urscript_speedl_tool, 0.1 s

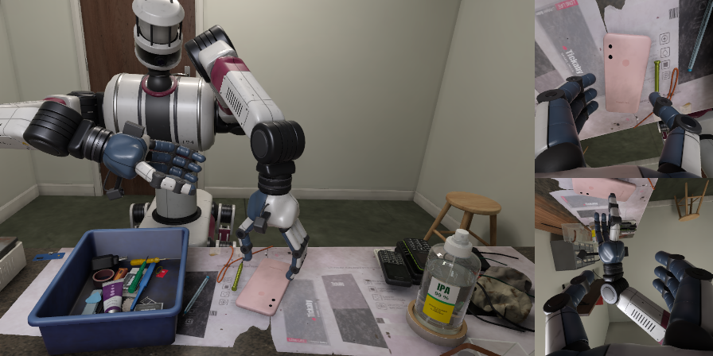R -129 217 568, 94 34 9, -10 0 100, 89, tips 0 -54 145, 23 52 147, 0 53 146, -23 52 147. L 28 369 544, 1 100 -1, -94 1 34, 77, tips 0 47 146, 23 -48 147, 0 -47 147, -23 -47 147. Camera 431, 2 35 94, 100 -6 0

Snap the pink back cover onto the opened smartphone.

speedl(in_tool([0.000, 0.000, 0.001, 0.00, 0.00, 0.00]), a=5) # right
rq_move(75) # right
set_thumb([0.000, 0.000, 0.000]) # right
set_index([0.000, 0.000, 0.000]) # right
set_middle([0.000, 0.000, 0.000]) # right
set_ring([0.000, 0.000, 0.000]) # right
speedl(in_tool([-0.007, -0.007, -0.212, 0.00, 0.00, 0.00]), a=5) # left
rq_move(100) # left
set_thumb([0.000, 0.000, 0.000]) # left
set_index([0.000, 0.017, -0.001]) # left
set_middle([0.000, 0.000, 0.000]) # left
set_ring([0.000, 0.009, -0.001]) # left
